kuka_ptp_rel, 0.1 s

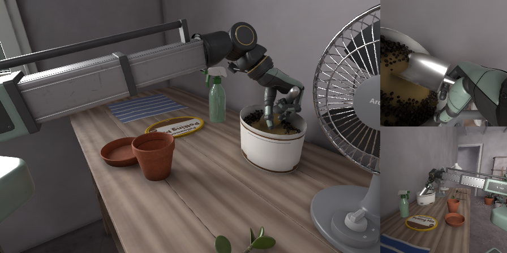R joints -39 97 164 146 -29 -66 12, 723 431 131, 15 -34 -93, 92 40 0, 19, tips 9 4 125, 19 34 107, 6 40 65, -7 22 68. Torso joints 545. Camera 644 -182 390, -25 88 -41, 97 24 -6

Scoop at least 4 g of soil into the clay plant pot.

GRIP(20.6)
